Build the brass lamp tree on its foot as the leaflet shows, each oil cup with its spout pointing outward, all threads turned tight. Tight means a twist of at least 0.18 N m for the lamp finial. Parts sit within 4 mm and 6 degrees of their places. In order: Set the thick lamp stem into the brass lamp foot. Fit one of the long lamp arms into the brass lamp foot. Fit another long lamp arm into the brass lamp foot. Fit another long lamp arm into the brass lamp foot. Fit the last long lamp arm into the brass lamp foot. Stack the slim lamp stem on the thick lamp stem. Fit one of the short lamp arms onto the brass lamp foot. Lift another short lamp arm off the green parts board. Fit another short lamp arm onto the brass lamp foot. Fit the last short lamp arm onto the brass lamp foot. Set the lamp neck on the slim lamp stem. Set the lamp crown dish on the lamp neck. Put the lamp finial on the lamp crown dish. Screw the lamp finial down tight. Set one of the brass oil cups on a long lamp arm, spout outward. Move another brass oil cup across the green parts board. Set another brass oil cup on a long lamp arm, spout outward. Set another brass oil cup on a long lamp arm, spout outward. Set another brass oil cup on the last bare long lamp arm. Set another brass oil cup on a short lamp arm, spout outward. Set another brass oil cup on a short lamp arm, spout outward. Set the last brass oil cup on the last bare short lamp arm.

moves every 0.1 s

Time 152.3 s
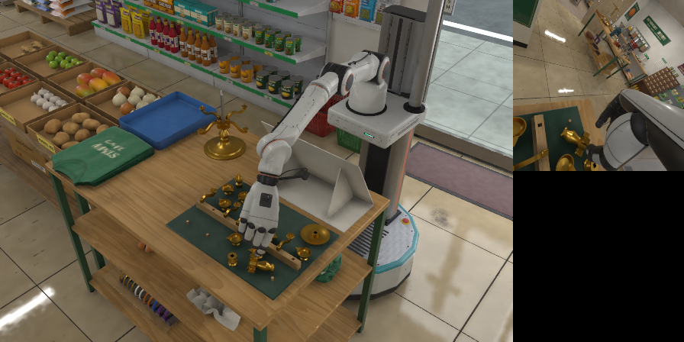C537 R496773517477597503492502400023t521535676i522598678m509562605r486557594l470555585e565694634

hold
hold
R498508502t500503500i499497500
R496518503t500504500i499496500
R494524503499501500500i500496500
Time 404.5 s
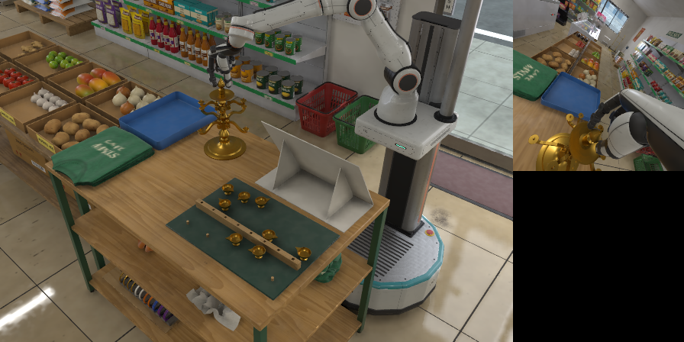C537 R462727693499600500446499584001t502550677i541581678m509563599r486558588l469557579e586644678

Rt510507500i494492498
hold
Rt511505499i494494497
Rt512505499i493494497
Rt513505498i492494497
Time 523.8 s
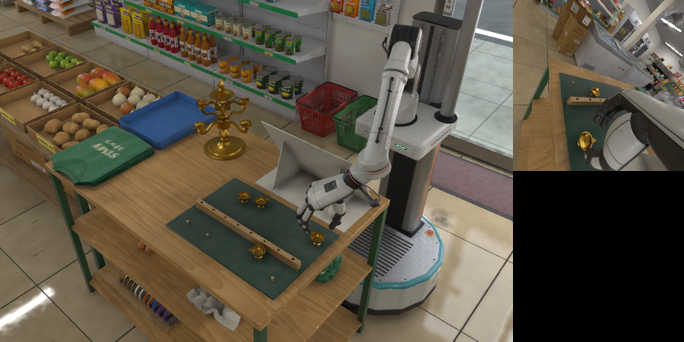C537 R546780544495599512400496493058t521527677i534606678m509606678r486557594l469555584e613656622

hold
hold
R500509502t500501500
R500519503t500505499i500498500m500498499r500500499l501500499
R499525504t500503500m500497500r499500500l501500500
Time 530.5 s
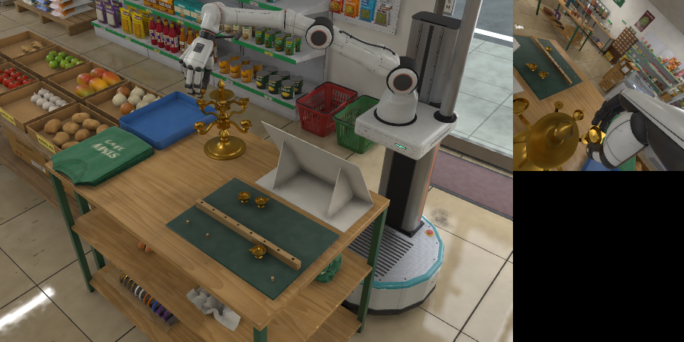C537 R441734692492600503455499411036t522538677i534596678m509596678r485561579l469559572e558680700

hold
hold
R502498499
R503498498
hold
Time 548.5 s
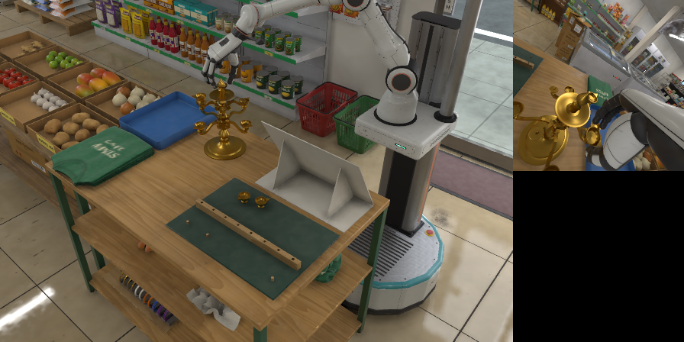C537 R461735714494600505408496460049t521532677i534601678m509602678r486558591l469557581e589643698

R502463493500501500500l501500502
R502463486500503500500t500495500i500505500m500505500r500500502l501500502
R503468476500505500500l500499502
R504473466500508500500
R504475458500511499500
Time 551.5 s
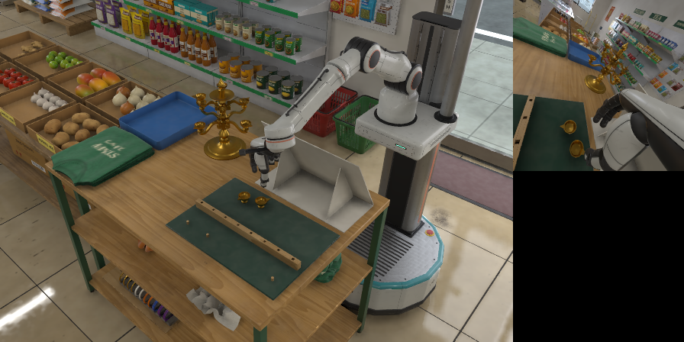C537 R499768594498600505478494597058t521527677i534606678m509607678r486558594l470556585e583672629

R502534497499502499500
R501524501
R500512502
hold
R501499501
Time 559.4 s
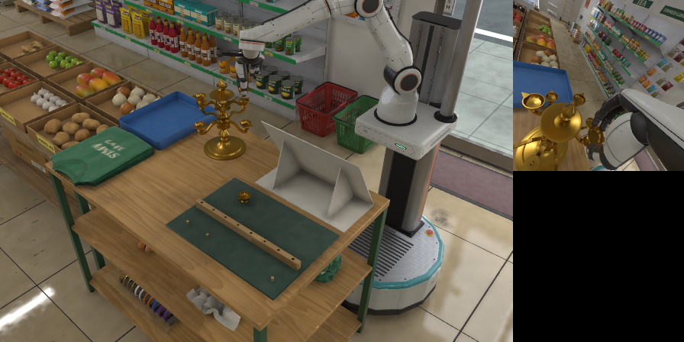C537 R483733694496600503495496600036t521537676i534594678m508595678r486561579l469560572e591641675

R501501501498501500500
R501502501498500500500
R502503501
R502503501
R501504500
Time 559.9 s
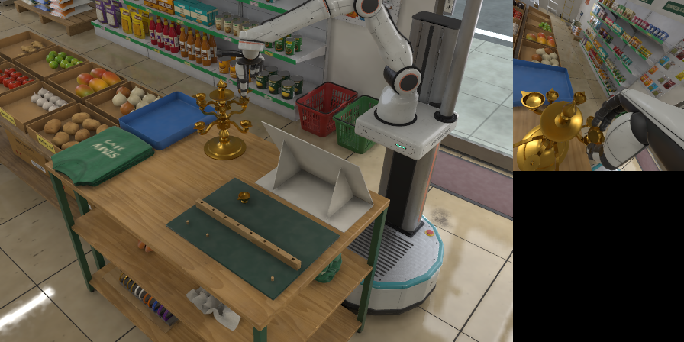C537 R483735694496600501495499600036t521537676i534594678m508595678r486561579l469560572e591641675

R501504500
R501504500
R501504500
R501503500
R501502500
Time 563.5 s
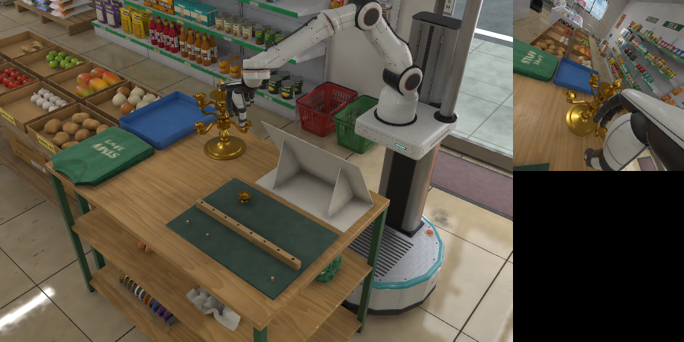C537 R478743649497600502463497593058t521526677i533606678m509607678r486557594l469555585e587647660

R503527446500486500500
R505526446500486500500
R507525448500486501500
R509525449499486501500
R510525452499487500500
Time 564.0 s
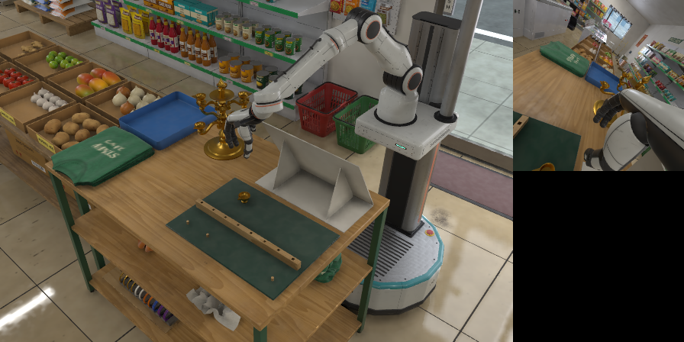C537 R481758619497600504440495580058t521526677i533606678m509607678r486557594l469555585e585654647

R509523458499489500500
R508524466499492501500
R506526475499495501500
R504527483499497500500
R501526490499498500500
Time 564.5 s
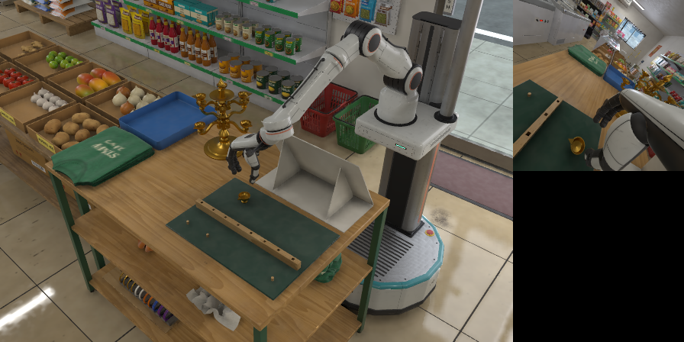C537 R484773602497600504430495571058t521526677i533606678m509607678r486557594l469555585e584661638

R500522497
R501515500
R501506501
hold
hold
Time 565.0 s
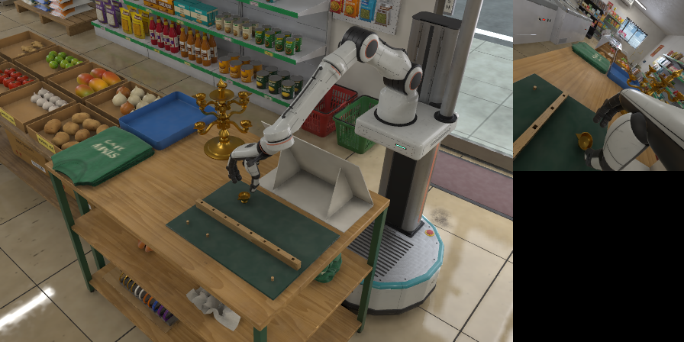C537 R484780601497600503429496571058t521526677i533606678m509607678r486557594l469555585e582664637

hold
hold
hold
R500500501
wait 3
R501508501500499500500t500503500i500498500m500497500
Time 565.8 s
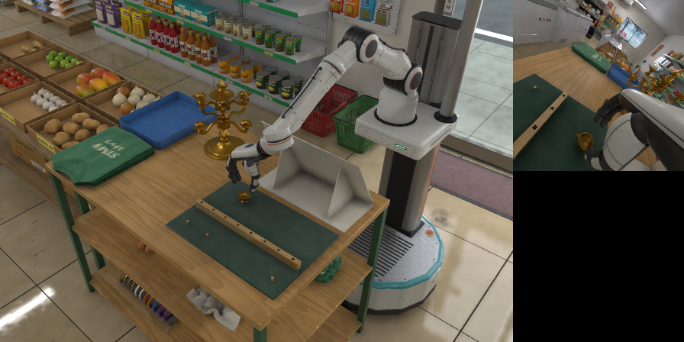C537 R484780601497600503429496571058t521526677i533606678m509607678r486557594l469555585e582664637

R500518502i501500500m500499500
R500524502t500507499i500498500m500497499r500501497l501500497
R500523501t499500500i500501500m499500500r500500501l501500500
R500519501t500503500i500499500m500498500r499500500l501500500
R500513501t500500501m500499501r500500502l500500502
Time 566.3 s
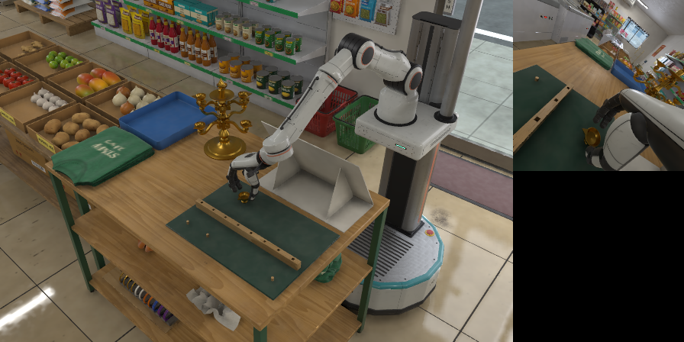C537 R484791601497600503429496570053t521530676i533605678m509604677r486557593l470555584e579670634

R500506501t500504500i500496500m500496500
R501501501t500504500m500495500
Rt500505500i500496500m500495500
Rt500504500i500496500m500495500
Rt500504500m500495500
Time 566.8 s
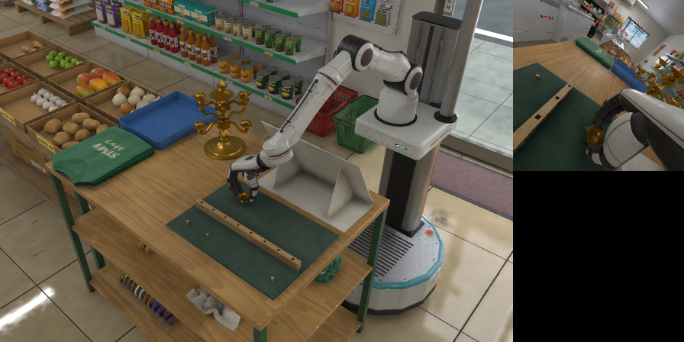C537 R484793601497600503429496570041t522536677i534600678m509598678r486557594l470555585e579671634

Rt500504500i500496500m500495500
Rt500499500i500496500m500501500
Rm500501500
Ri500500501
Rt500506499i499500500m500496499r500500499l500500499
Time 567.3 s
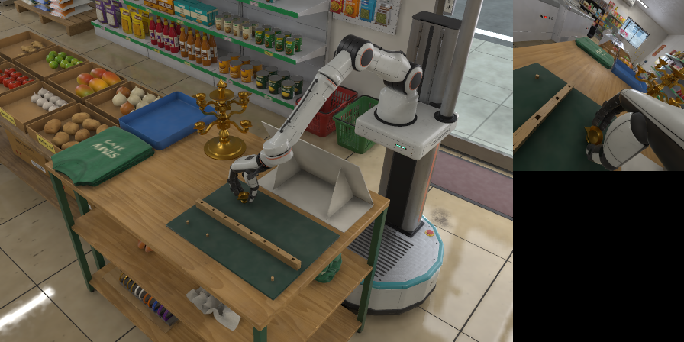C537 R484793601497600503429496570040t521535677i534596678m509597678r486557594l470555585e579671634

Rt500509499i500499500m500495499r500500496l501500496
Rt500506499i500499499m500497499
Rt500505499m500497499r500500496l501501496
Rt500506499i500498499m500496499r500500496l501501496
R500498501r500500496
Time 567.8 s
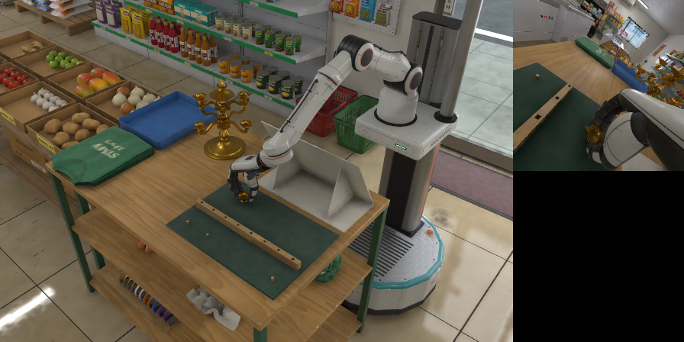C537 R484793601497600503429496570037t522538677i534596678m509596678r486557589l470556580e579671634

R500490501r500501496l500501497
R500480501r499501496l500501497
R500471504500499500500
R499466508500497500500t500507499r499501497l500501498
R496465513500495500500t500508498i499497500m500495498l500501498
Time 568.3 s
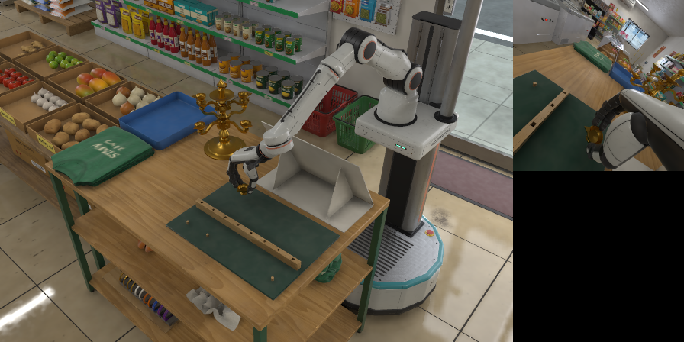C537 R483783603497600503427496569037t522538677i534596678m509596678r486558583l469558575e581664637

R494466519500493500500t500509498r500502497l500501498
R491466528500490499500l500501498
R489464536500487499500r500502498
R487461541500485500500i500497499
R487458542500484500500
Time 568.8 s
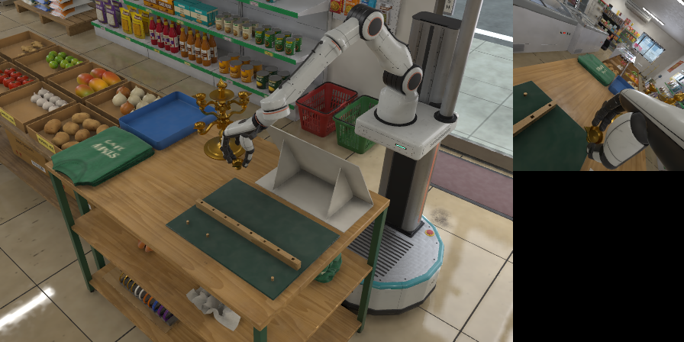C537 R478764619497600502415496552036t521538677i533596678m509596678r486560580l469559573e588649652

R486457544501483500500
R486458543501483500500
R486458544500483500500
R487458543500483500500
R487459541500484500500
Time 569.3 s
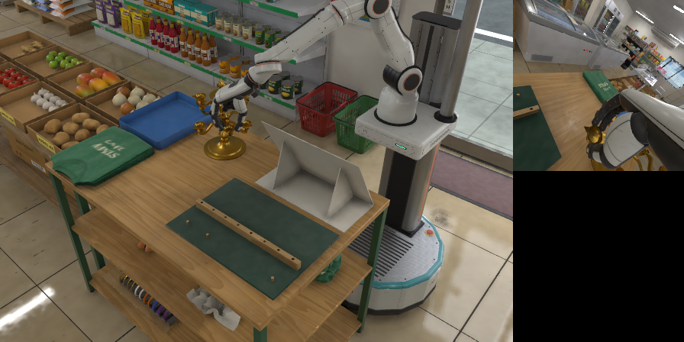C537 R470742642498600503402497521036t521538677i534596678m509596678r486560580l469559573e597639669

R488462538500485500500
R490470533500488500500
R492477529500491501500
R493484527500493501500
R495492526501495500500
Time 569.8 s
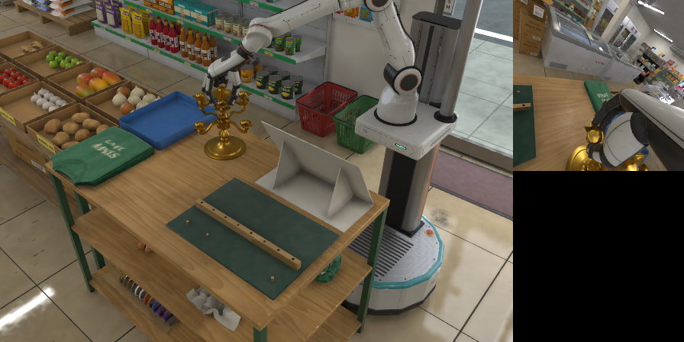C537 R465727660497600502400497500036t521538677i534596678m509596678r486560580l469559573e599636678

R496501523501497500500
R497508521500498501500
R499512518
R501513514500500500500
R501508507
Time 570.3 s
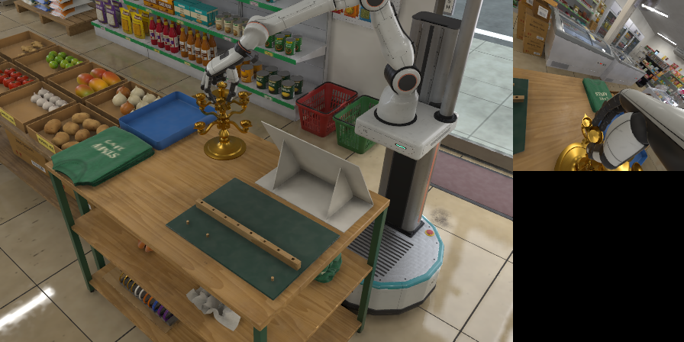C537 R463732670497600502400497496036t521538677i534596678m509596678r486560580l469559573e597637681

hold
hold
hold
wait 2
R502499500
hold
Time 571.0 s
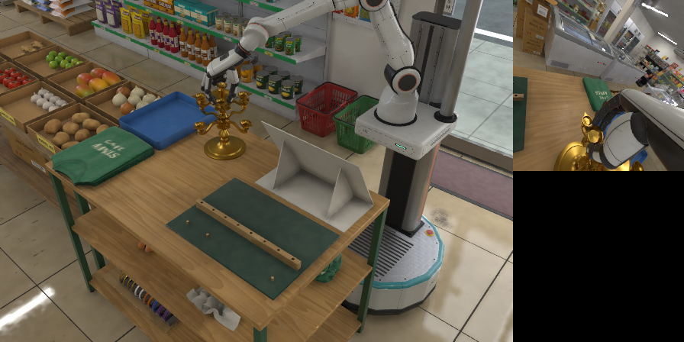C537 R463733671497600503400497496036t521538677i534596678m509596678r486560580l469559573e597637681

hold
hold
R502499500499500499500
R501501501497500498500
R501503501496500497500
R501504501
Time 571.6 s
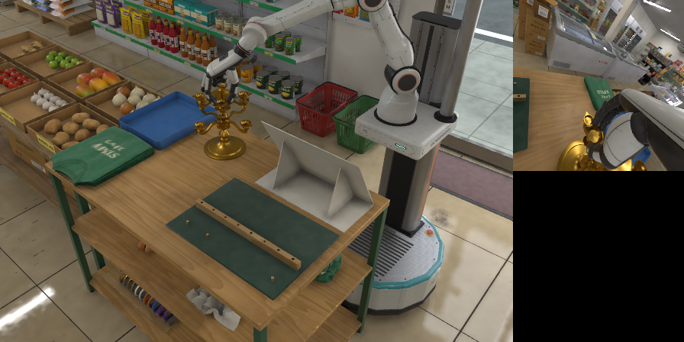C537 R463734671500600499400500496036t521538677i534596678m509596678r486560580l469559573e595638681

R501503500
R501503500
R501504500
R501504500
R502504500
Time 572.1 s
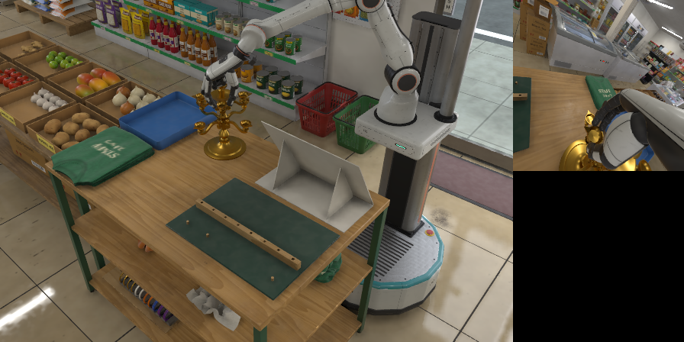C537 R463737671501600499400501496036t521538677i534596678m509596678r486560580l469559573e594639681

R502502500
R501502500
R501501500
hold
R502499501
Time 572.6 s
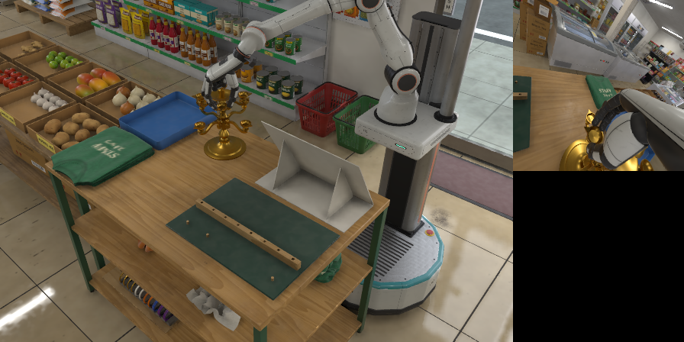C537 R463738671501600499400501496036t521538677i534596678m509596678r486560580l469559573e594639681

Rt501509498m500494498r500501499
R501500500
hold
Rt501505499i500499500m500497499
Rt500501500i500500501m500499500
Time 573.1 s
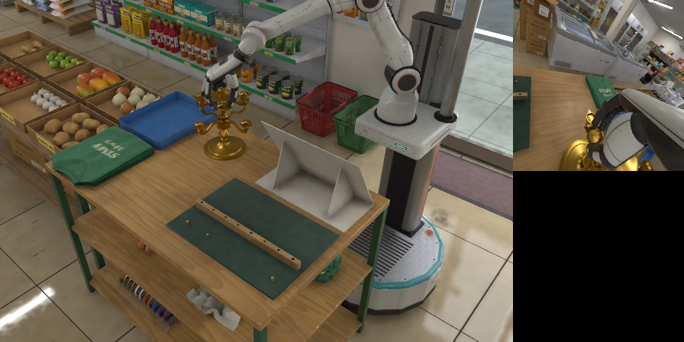C537 R463738671501600499400501496036t522538677i534596678m509595678r486561579l469559572e594639681

Rt500499500i500501500m500501500r500499500
Rt500499500i500502500m500502500
Rt500498500i500503499m500503500
Rt500498500i500503500m500503500
Rt500493500i500506500m500506500r500499502l500499502
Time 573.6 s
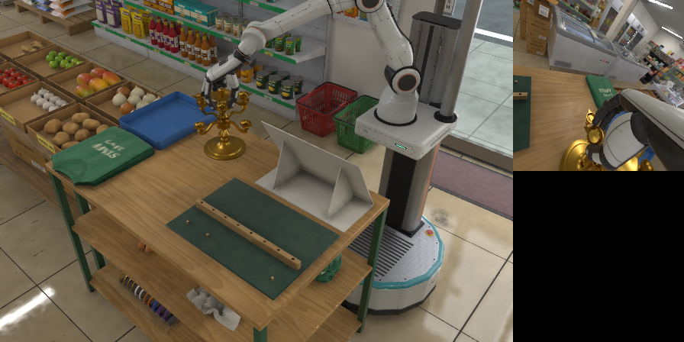C537 R463738671501600499400501496042t522535677i534599678m509599678r486560580l469559572e594639681

Ri500504500r500498509l501496505
Rt500496500l500498506
Rr500499505l501499504
R502493500r500500503l501500502
R502481500r500500503l501500502
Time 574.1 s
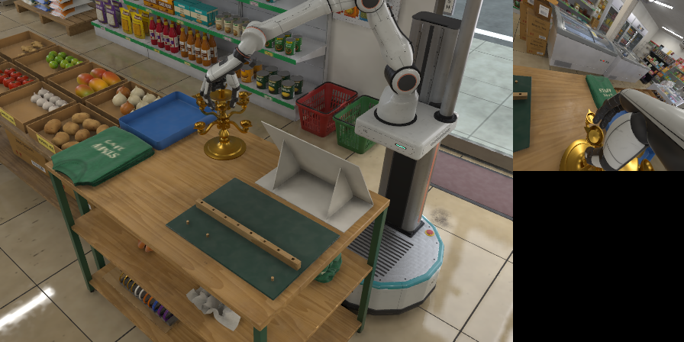C537 R463738671501600499400501496052t521529677i534603678m509604678r486558588l469557579e594639681

R501467500t500496499i500505500m500504500l500500502
R501456500t500492499i500508500m500508500r499500503l500500502
R502455500t500493500r499500503l500500502
R502464501l500500502
R501478500r500499502l501500502
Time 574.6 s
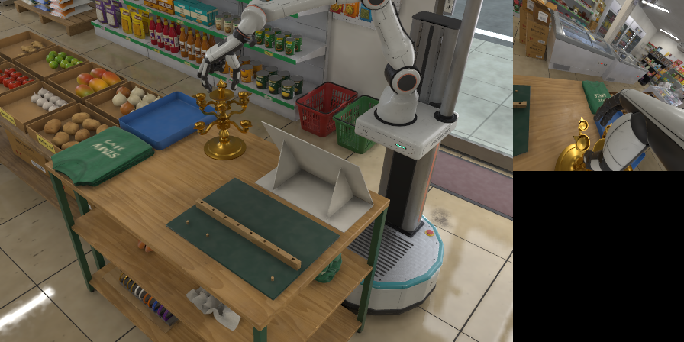C537 R463718671500600499400500497067t521522677i534611678m509611678r485558593l469556582e599636682

R501491500500499500500l501500502
R501498500
Rl500499501
hold
hold
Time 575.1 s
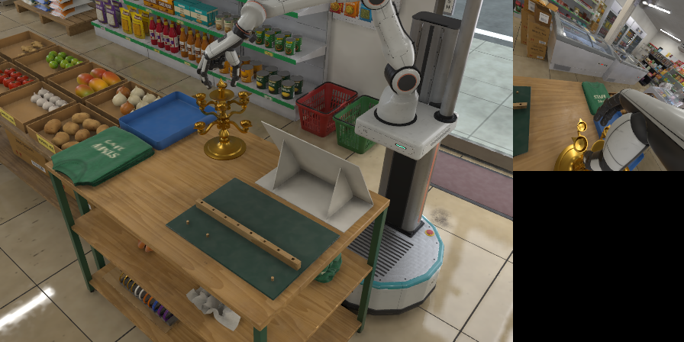C537 R463716671500600499400500496068t521522677i534611678m509611678r486557594l469556584e599636682

hold
hold
hold
hold
hold
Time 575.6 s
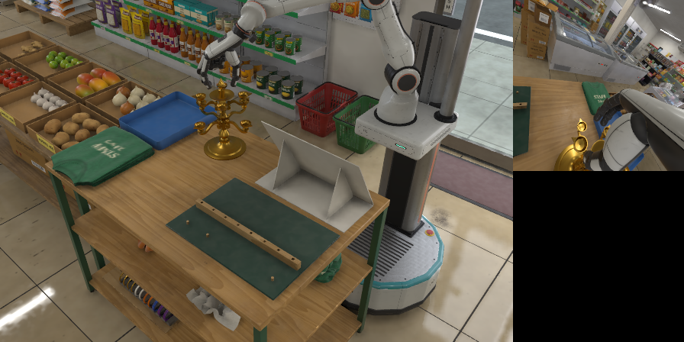C537 R463716671500600499400500496068t521522677i534611678m509611678r486557594l469555584e599636682

done
